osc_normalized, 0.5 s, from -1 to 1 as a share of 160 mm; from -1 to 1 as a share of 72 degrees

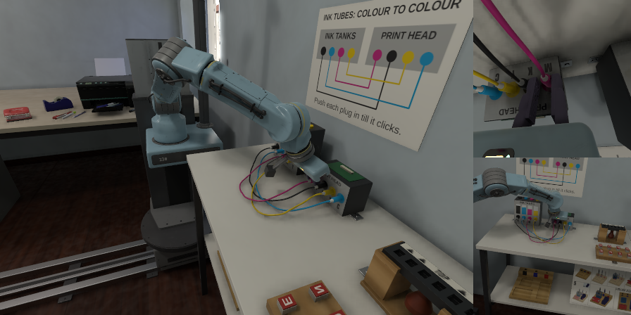R 649 326 53, -1 50 -86, -100 0 1, 18. Camera 1091 -53 388, -84 30 -46, 33 94 2

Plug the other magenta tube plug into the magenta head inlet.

[-0.128, -0.323, 0.364, 0.000, 0.000, 0.000, 0.49]
